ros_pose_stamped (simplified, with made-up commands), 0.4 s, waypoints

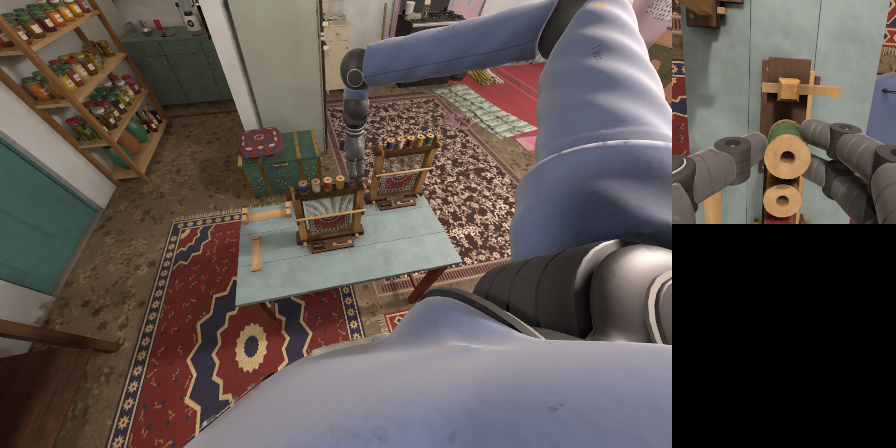R 712 -357 406, -2 -1 -100, -98 21 2, 23, tips 0 -24 176, 15 22 178, -15 22 178. Base. Head -23 53. Camera 125 -37 995, 54 -23 -81, -40 -92 0
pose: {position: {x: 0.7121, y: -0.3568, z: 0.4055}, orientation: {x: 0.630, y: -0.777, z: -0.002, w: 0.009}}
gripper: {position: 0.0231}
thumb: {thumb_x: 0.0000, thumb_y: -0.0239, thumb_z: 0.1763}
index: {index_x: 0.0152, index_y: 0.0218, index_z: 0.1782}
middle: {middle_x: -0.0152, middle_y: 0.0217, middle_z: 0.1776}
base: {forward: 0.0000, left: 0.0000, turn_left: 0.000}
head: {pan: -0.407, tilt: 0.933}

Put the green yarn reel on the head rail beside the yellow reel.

pose: {position: {x: 0.7116, y: -0.3569, z: 0.3950}, orientation: {x: 0.630, y: -0.777, z: -0.003, w: 0.009}}
gripper: {position: 0.0086}
thumb: {thumb_x: 0.0000, thumb_y: -0.0175, thumb_z: 0.1743}
index: {index_x: 0.0152, index_y: 0.0156, index_z: 0.1764}
middle: {middle_x: -0.0152, middle_y: 0.0175, middle_z: 0.1761}
base: {forward: -0.0001, left: 0.0000, turn_left: 0.000}
head: {pan: -0.405, tilt: 0.933}
